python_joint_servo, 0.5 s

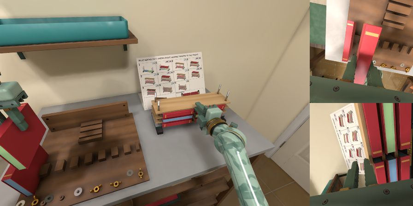R joints 33 0 -23 91 30 -34 -91, 658 -14 143, 86 50 -9, -7 -4 -100, 13. L joints 103 103 -71 126 -132 143 3, 280 464 242, -2 0 -100, 56 -83 -1, 22. Torso joints 311. Base. Head 18 37. Camera 159 27 511, 76 24 -60, 31 -95 0
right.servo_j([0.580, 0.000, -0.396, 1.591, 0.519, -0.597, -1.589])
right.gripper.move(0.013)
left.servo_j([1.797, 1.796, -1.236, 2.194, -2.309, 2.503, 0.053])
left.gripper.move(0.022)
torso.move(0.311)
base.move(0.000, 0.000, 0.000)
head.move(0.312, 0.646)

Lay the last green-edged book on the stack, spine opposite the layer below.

right.servo_j([0.518, 0.037, -0.389, 1.700, 0.528, -0.640, -1.562])
left.servo_j([1.796, 1.795, -1.232, 2.194, -2.311, 2.507, 0.052])
left.gripper.move(0.000)
head.move(0.314, 0.646)
